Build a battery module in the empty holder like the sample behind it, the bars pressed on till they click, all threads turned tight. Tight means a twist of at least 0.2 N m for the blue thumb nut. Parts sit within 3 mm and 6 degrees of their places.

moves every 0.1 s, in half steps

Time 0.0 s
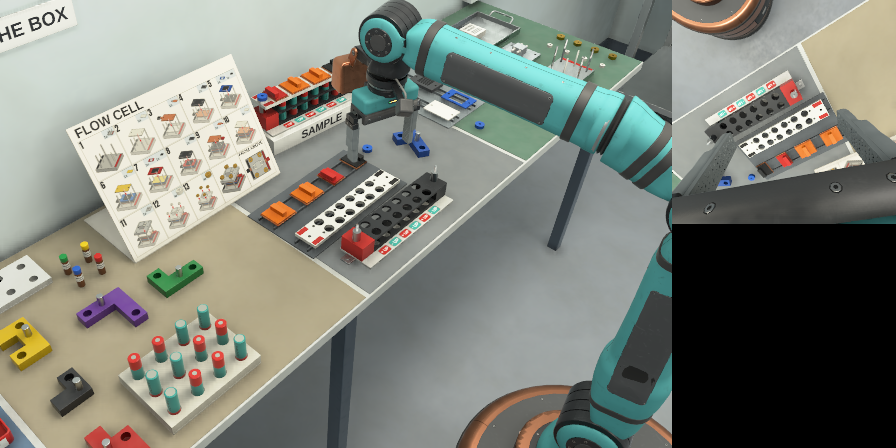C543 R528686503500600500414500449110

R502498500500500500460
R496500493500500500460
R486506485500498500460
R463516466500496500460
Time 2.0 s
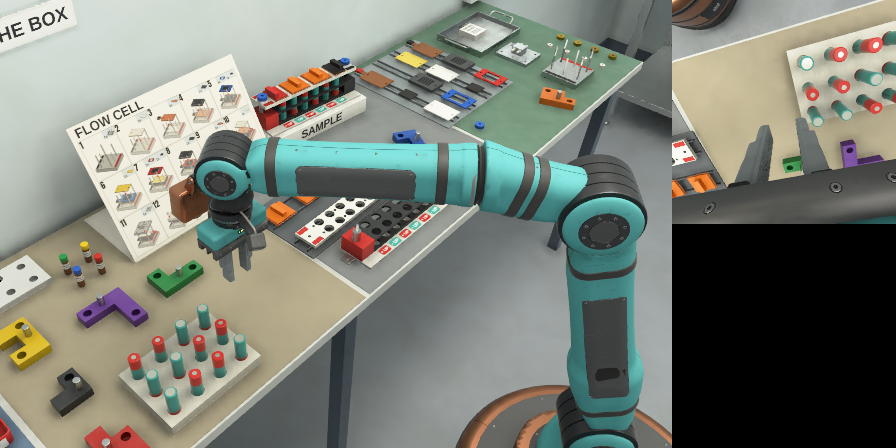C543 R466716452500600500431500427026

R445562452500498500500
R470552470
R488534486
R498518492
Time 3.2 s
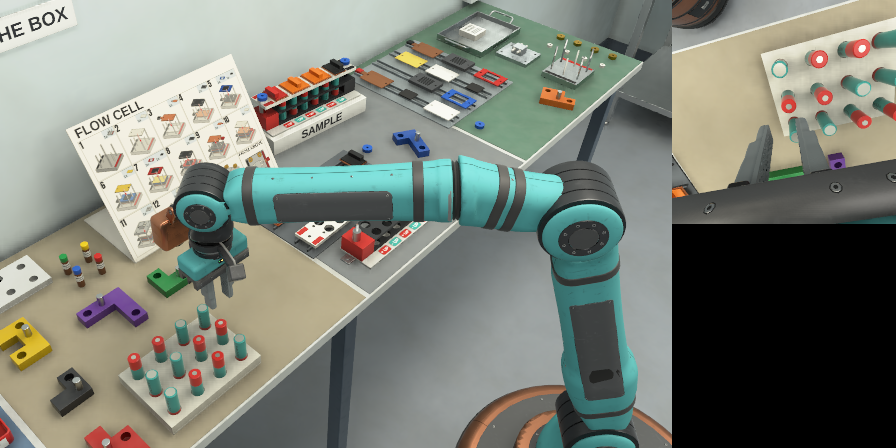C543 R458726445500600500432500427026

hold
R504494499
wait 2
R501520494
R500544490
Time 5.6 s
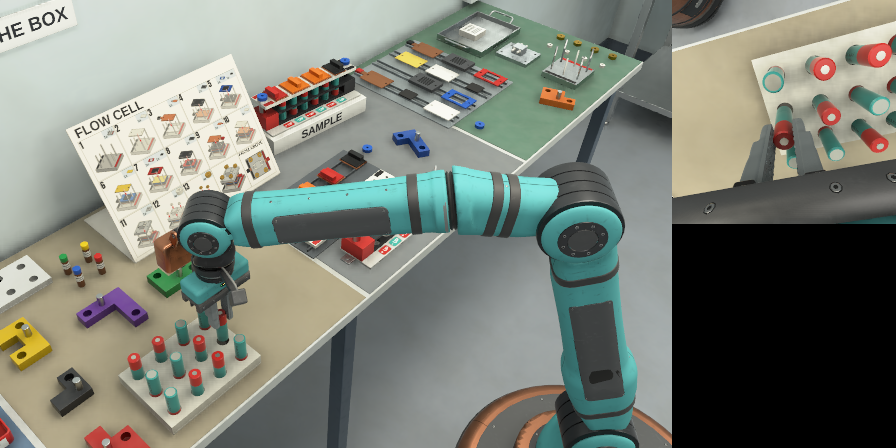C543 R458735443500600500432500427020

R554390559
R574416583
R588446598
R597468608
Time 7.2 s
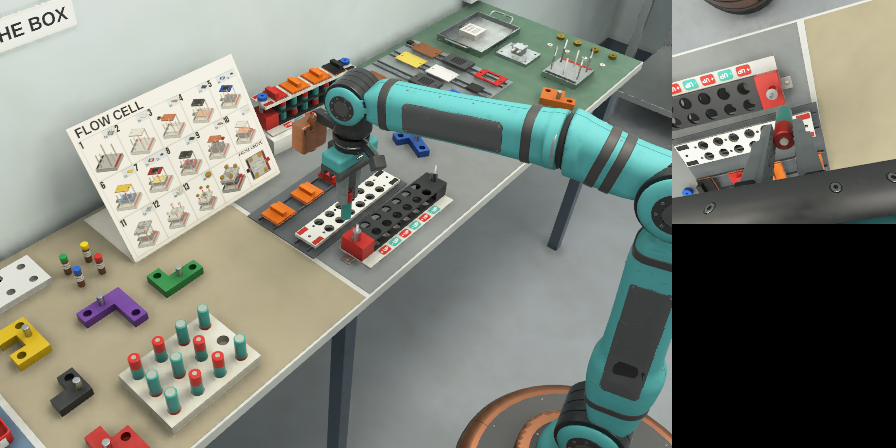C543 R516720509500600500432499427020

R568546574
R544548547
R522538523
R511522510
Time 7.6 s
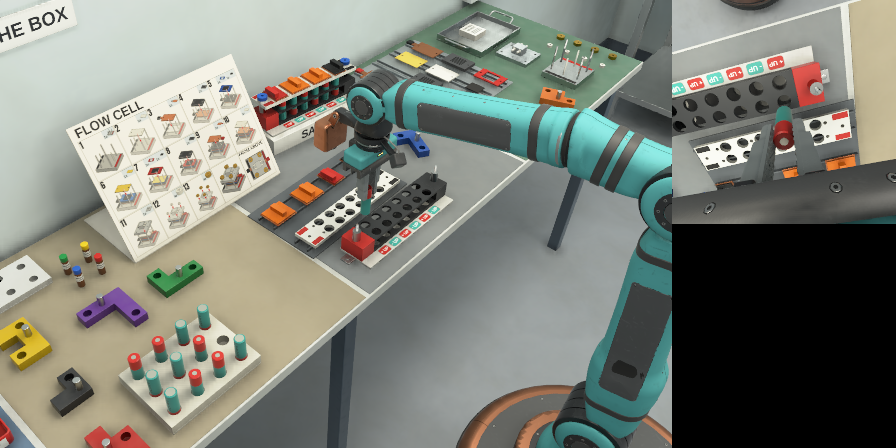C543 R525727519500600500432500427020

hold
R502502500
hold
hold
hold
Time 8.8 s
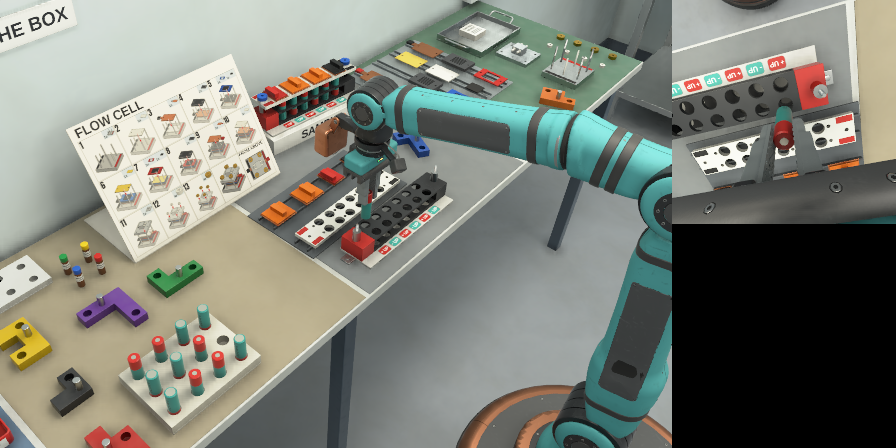C543 R525730519500600500432500427020

R503520489
hold
hold
hold
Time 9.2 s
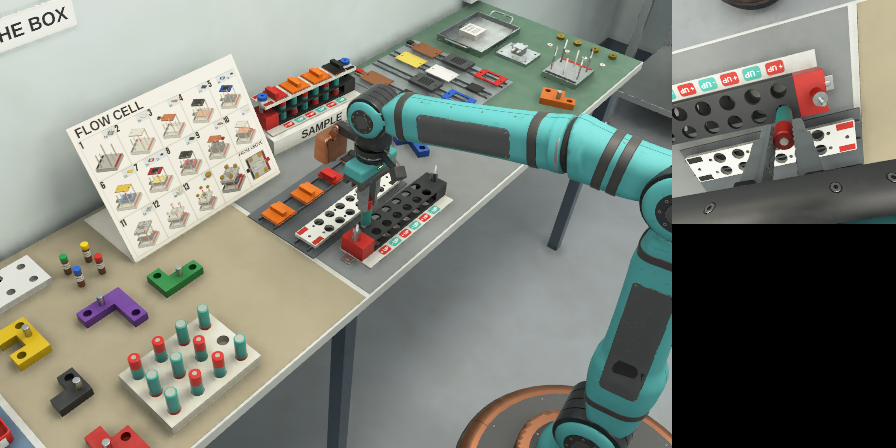C543 R525733518500600500433500426020

R502498500
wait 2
R502506500
R502514500
R504534499
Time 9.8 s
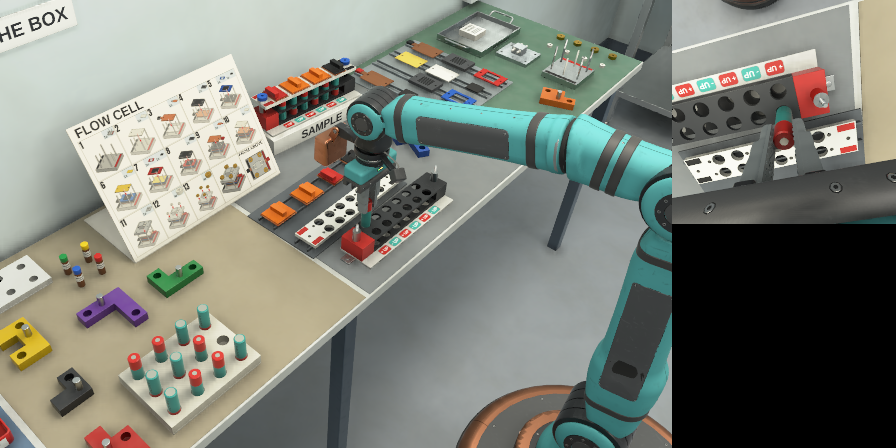C543 R526735518500600500433500426020

R502548500
R502552500
R502542500
R504526499
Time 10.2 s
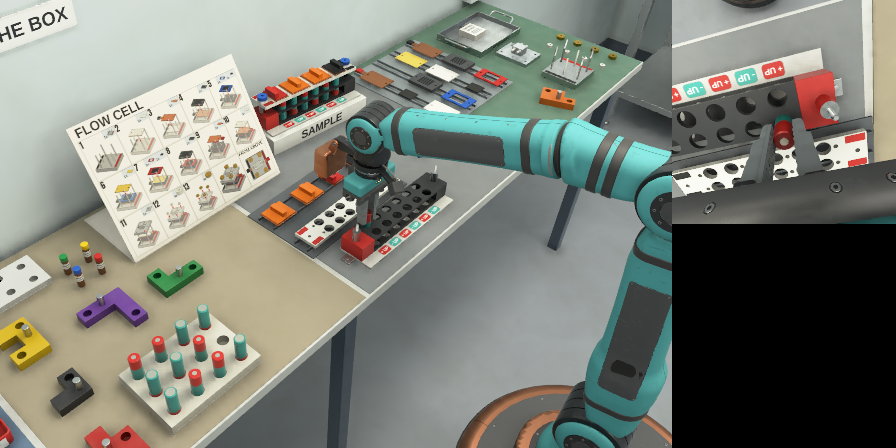C543 R526743518500600500433500426020

hold
hold
hold
R502500500500498500510
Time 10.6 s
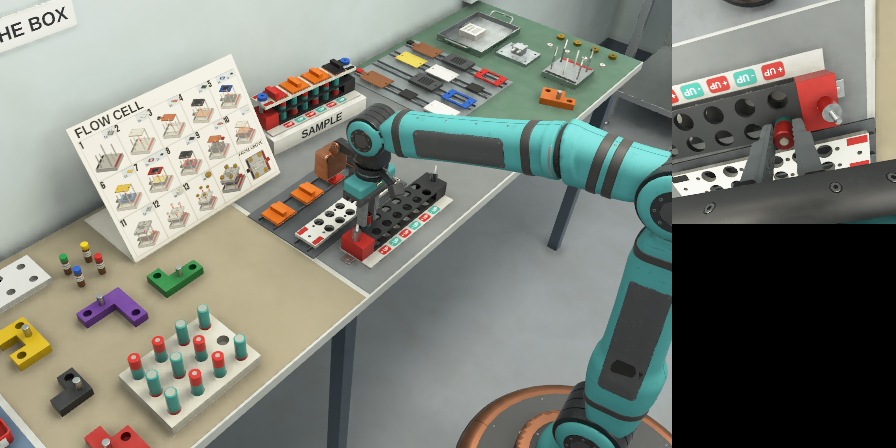C543 R526744518500600500433500426023

R502500500500498500507
hold
hold
R502484500
R502460500
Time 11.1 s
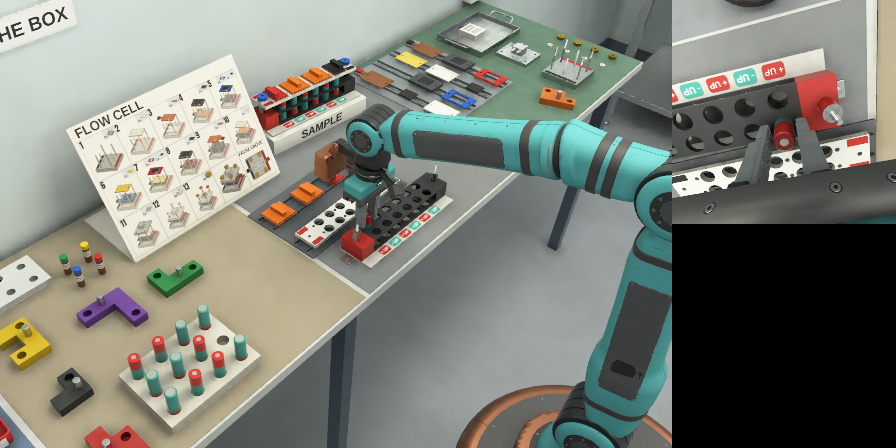C543 R526744518500600500433500425027

R493432489
R478412470
R456414447
R436434423
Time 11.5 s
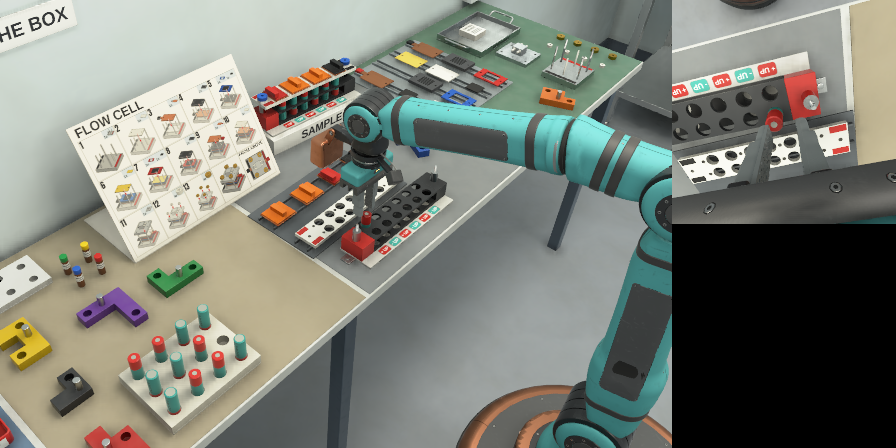C543 R523732514500600500433500425027

R419458407
R411478398
R408490395
R410496394
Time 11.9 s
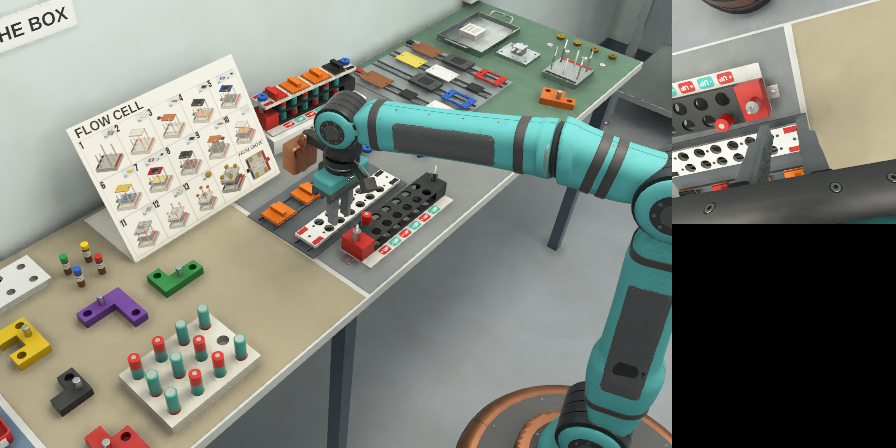C543 R508727499500600500433501425027

R410496394
R410498394
R408498393
R408498393
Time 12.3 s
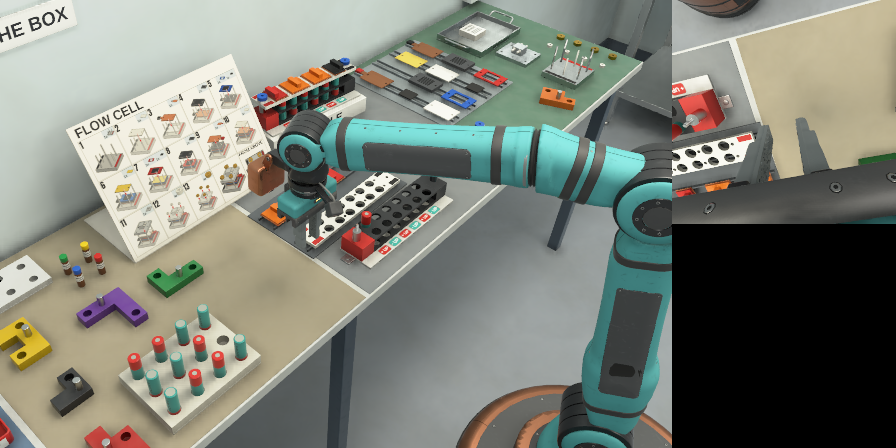C543 R493727482500600501433501425027

R408498393
R410498394
R410498394
R410498394
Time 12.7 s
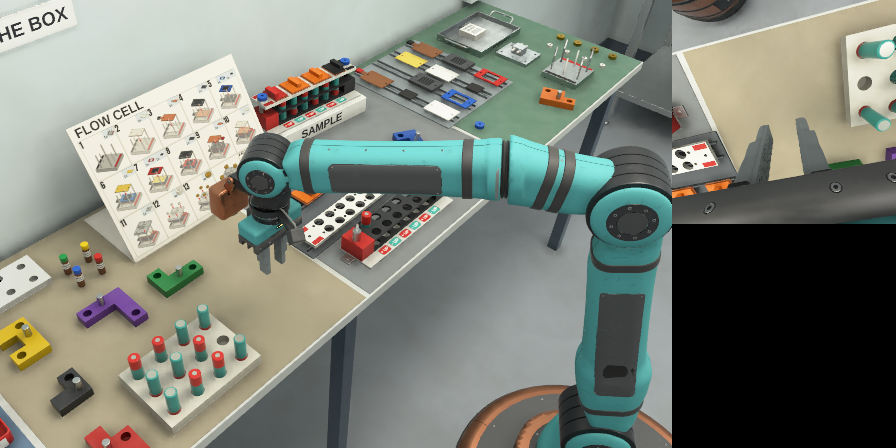C543 R478727465500600501433501425027

R410498394
R410498394
R410502394
R411508396
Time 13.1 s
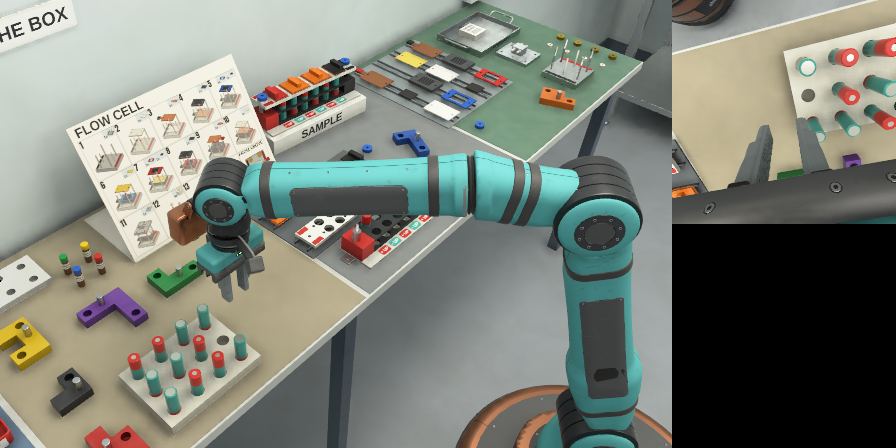C543 R463727448500600501433501425027

R421518406
R436528423
R458530446
R478526470
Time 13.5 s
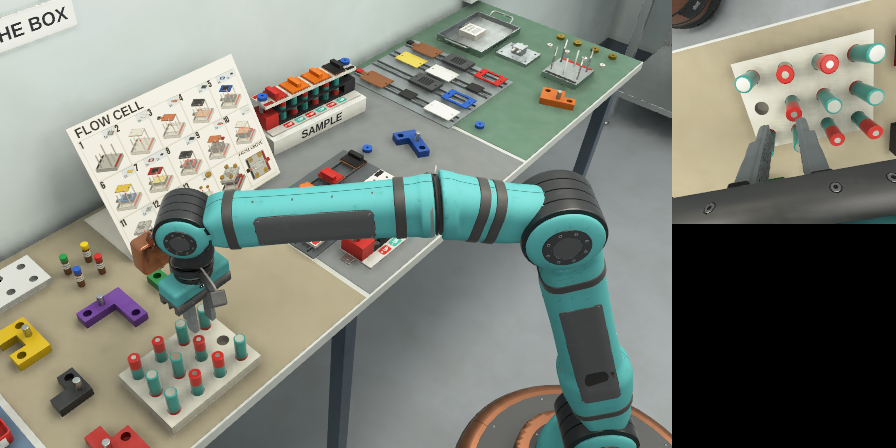C543 R451731435500600500433501425027

R491516488
hold
hold
hold
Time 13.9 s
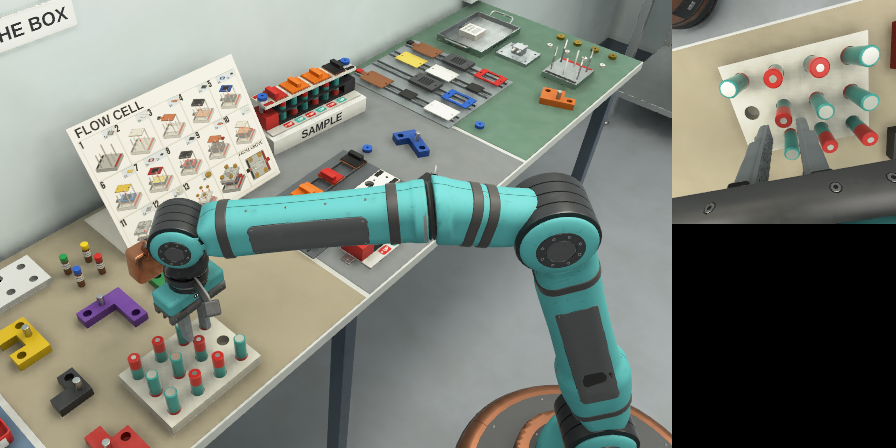C543 R449734433500600500433500425027

hold
R504520499
R504542499
R504556499
R502554500
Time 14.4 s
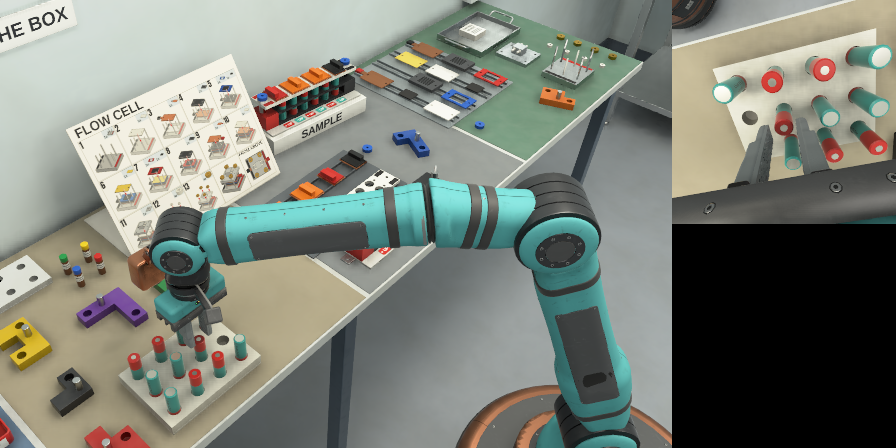C543 R449738433500600500433500425027

R502536500
hold
hold
hold
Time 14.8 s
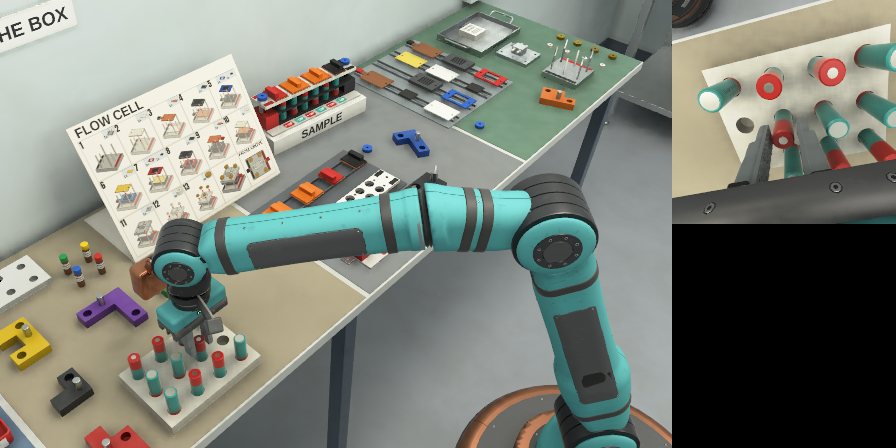C543 R449744433500600500433500425027

hold
R504496499500500500486
hold
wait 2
R502482500500500500492
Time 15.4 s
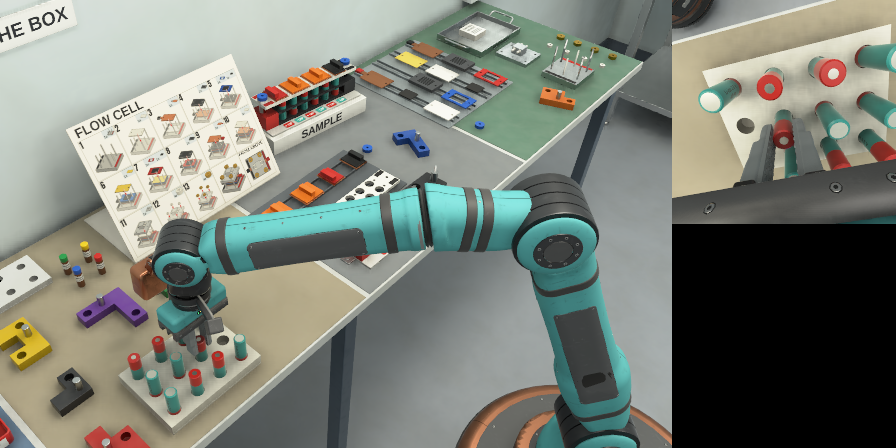C543 R449744433500600500433500425020

R502458500
R507428502
R515398511
R531388527
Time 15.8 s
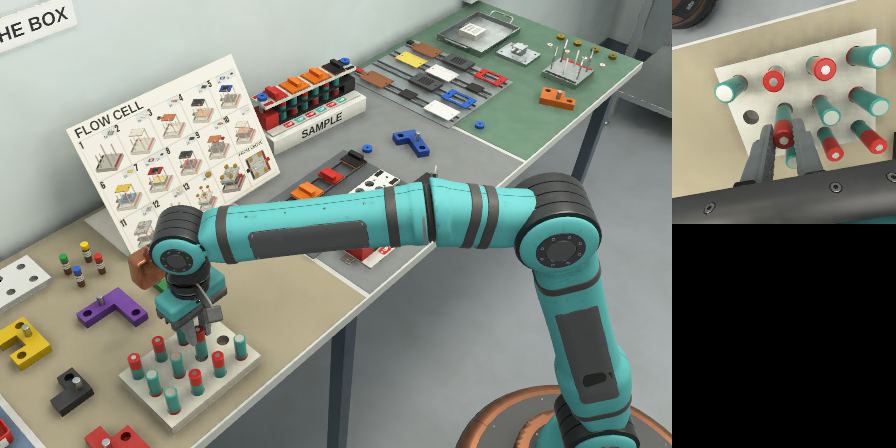C543 R450735434500600500433500425020

R553392549
R573416571
R589442585
R597466593
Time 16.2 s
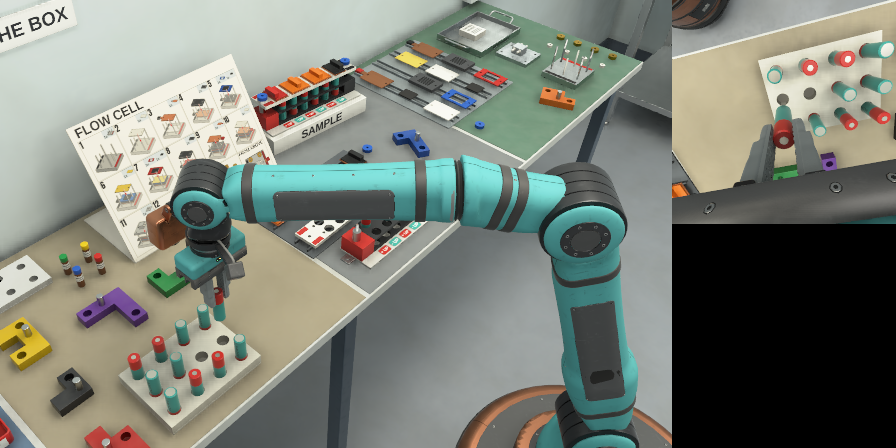C543 R460721443500600500433500425020

R600484597
R602492598
R602496598
R604496598
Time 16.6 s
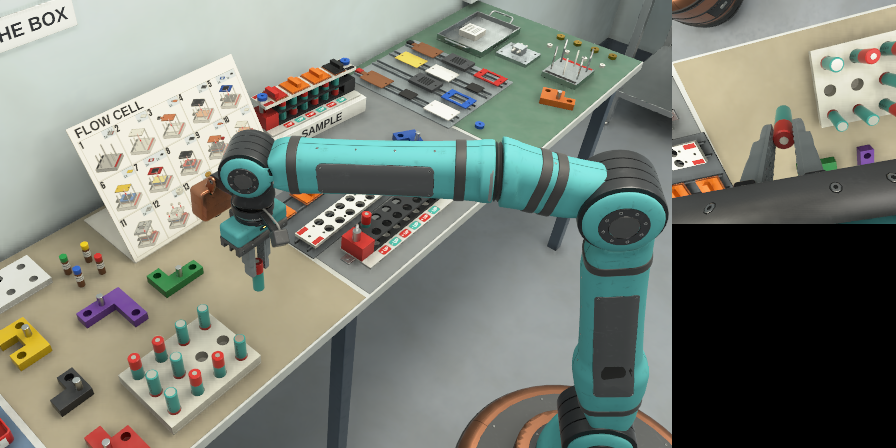C543 R476719459500600499433500425020

R602496598
R602496598
R602496598
R602496598
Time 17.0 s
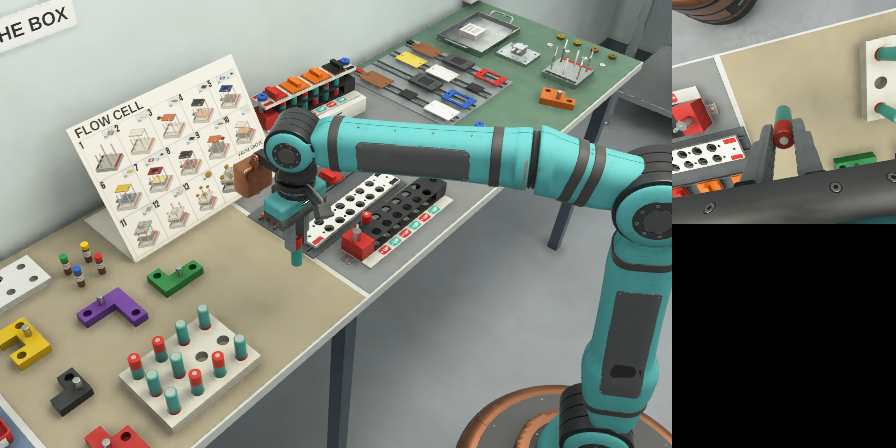C543 R492719475500600499433500425020

R604496598
R602496598
R604498598
R602500598
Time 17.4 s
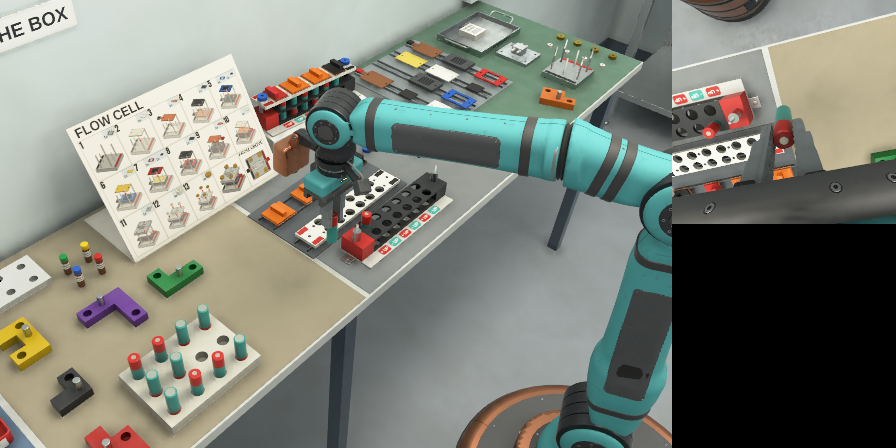C543 R509719491500600499433500425020

R602504598
R600516597
R595532592
R578550574
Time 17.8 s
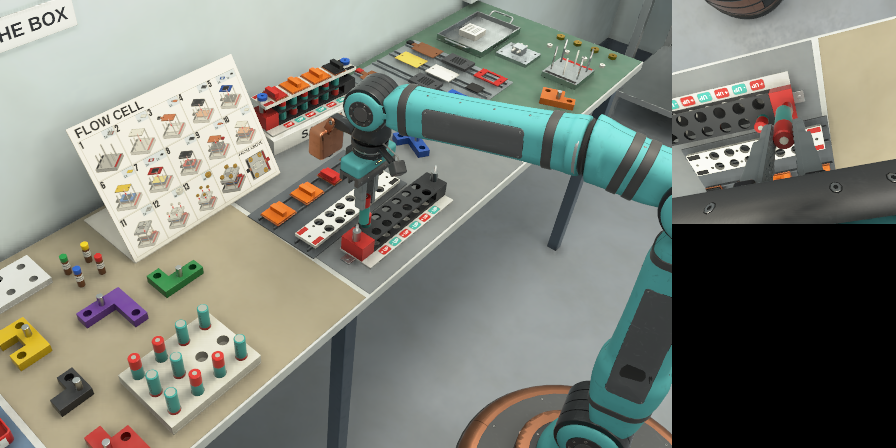C543 R525722507500600499433499425020

R548564546
R526562520
R508546506
R504524501
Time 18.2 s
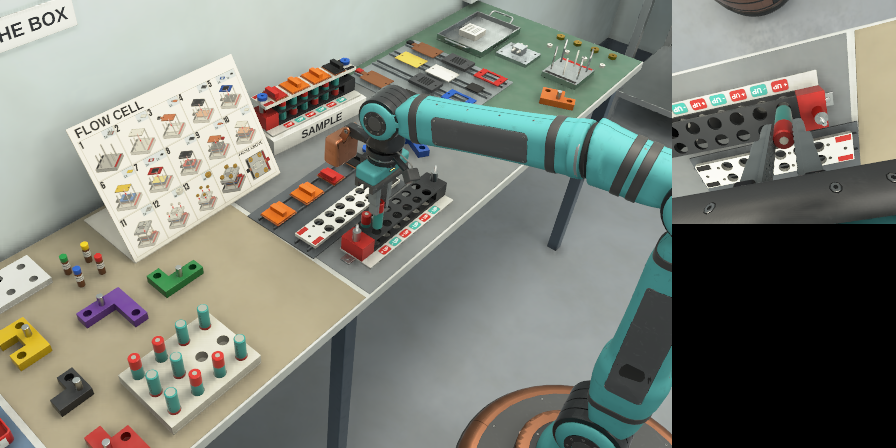C543 R531731513500600500433500425020

R502510500
hold
hold
hold
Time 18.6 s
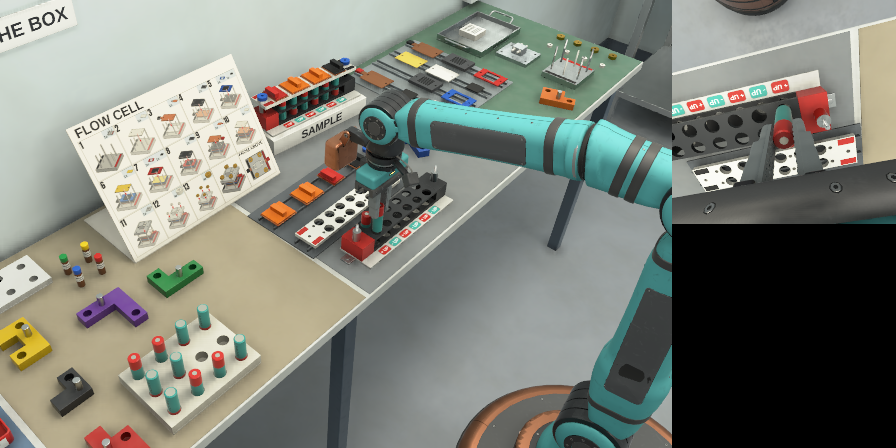C543 R531733513500600500433500425020

hold
R502500500
R500506500
R500510500
R502514500
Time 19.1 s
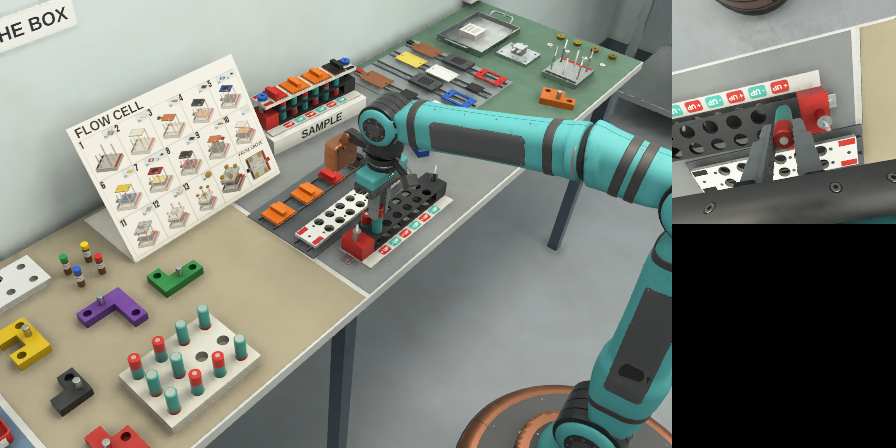C543 R531735513500600500433500425020

R502528500
R502544500
R502550500
R502544500
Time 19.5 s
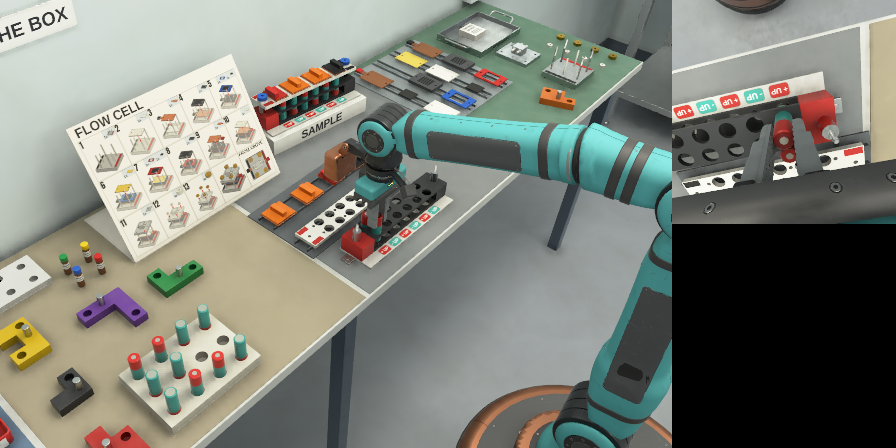C543 R531740513500600500433500425020

R501526498
hold
hold
hold
R502500500500500502510
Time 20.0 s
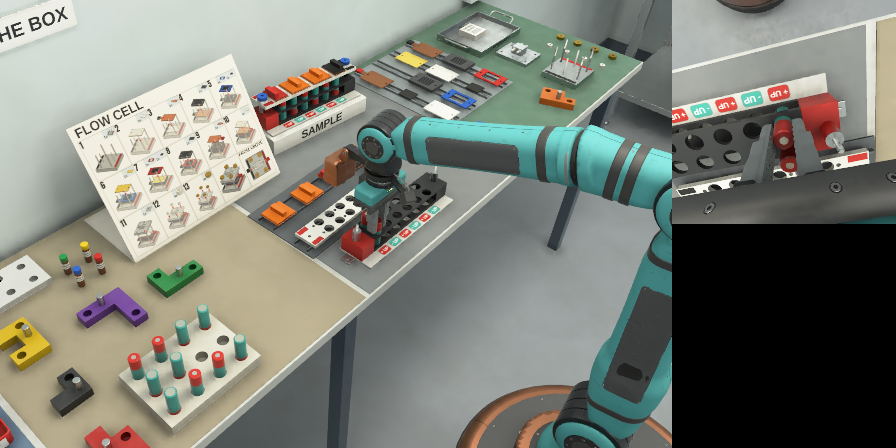C543 R531744513500600500433500425020

R502500500500500502507
hold
hold
R502492500
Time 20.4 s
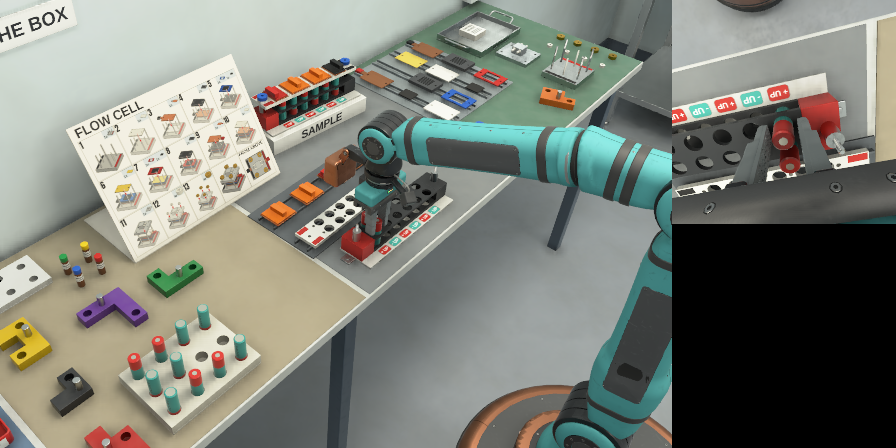C543 R531744513500600500433500425027

R502472500
R501446496
R489420480
R471410458
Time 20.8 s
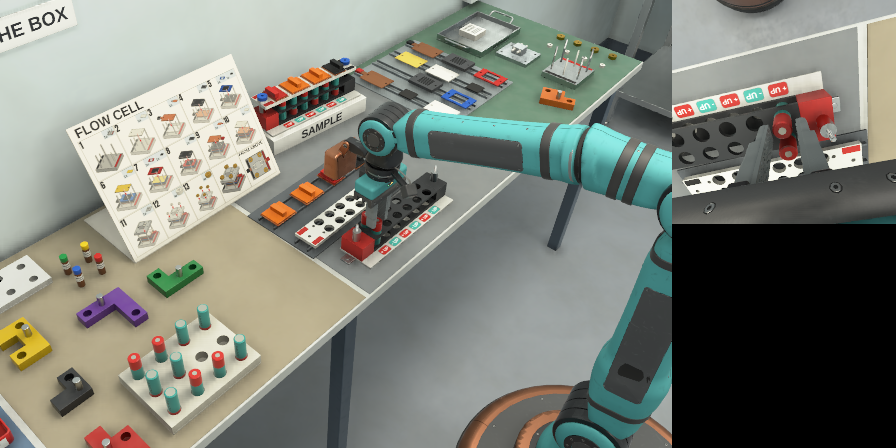C543 R530738512500600500433500425027

R448422432
R431446412
R421470398
R416484393
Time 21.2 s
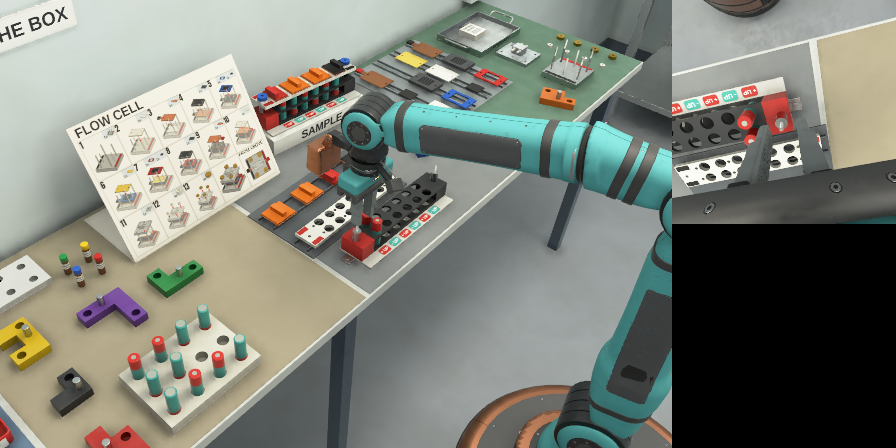C543 R520728500500600501433500425027

R417492389
R415496389
R415498389
R415500389
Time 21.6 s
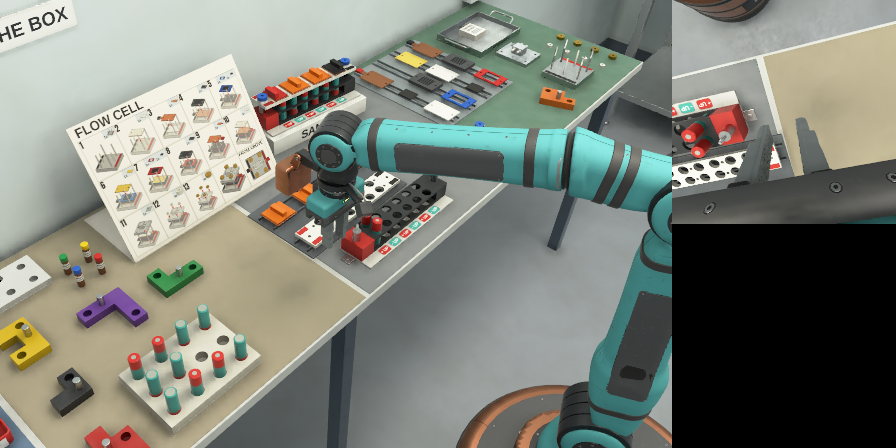C543 R508727485500600501433501425027

R415498389498500500500
R415500389
R415498389
R415500389
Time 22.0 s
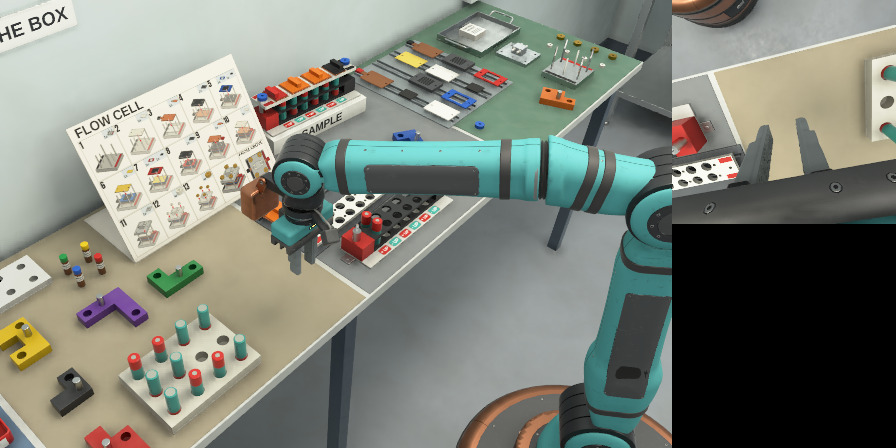C543 R494727467500600501433501425027

R415498389
R415500391
R417506391
R421512396
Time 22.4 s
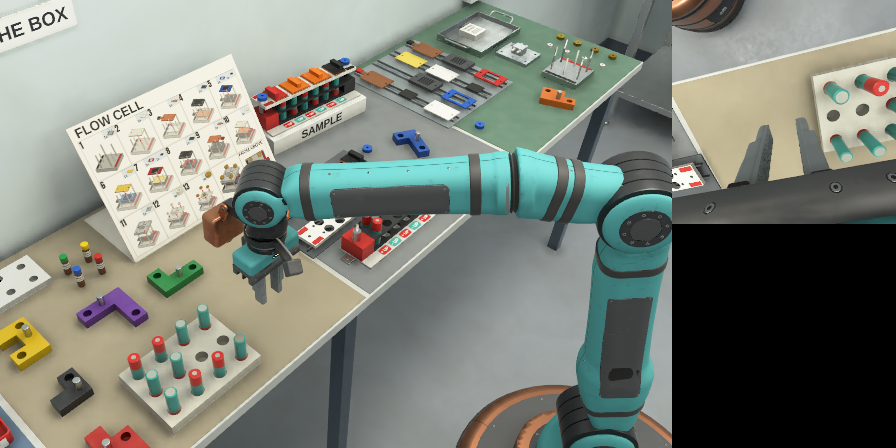C543 R478727447500600501433500425027

R433524411
R450532432
R472530460
R486522479
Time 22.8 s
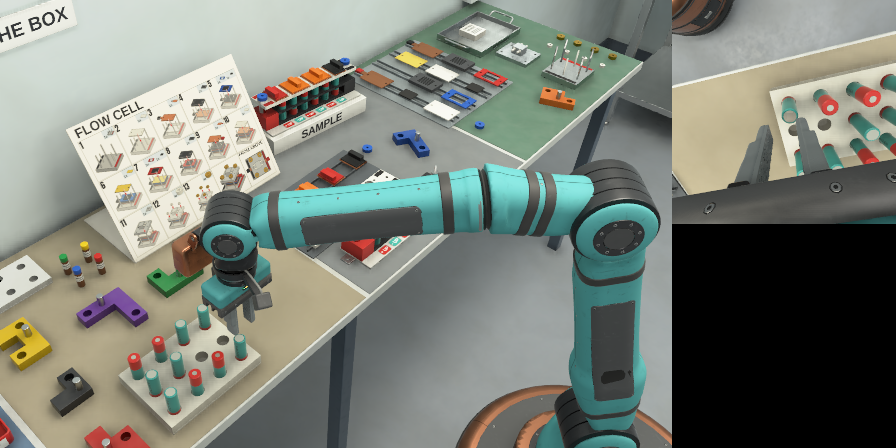C543 R468732435500600500433500425027

hold
R501502498
hold
hold
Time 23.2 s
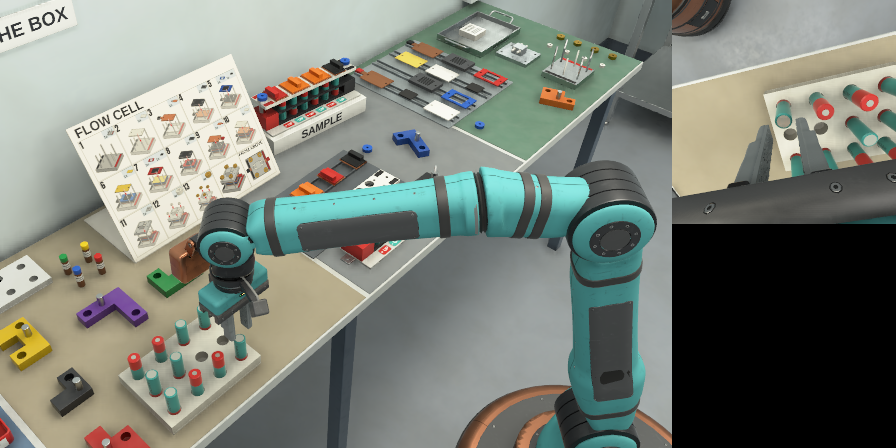C543 R467734434500600500433500425027

R504520499
R504542499
R502558500
R502554500
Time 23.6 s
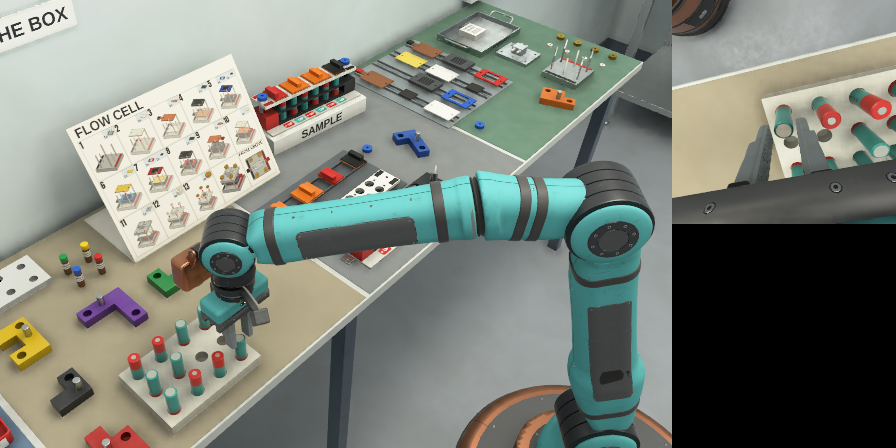C543 R467740434500600500433500425027

R502536500
hold
hold
hold
hold
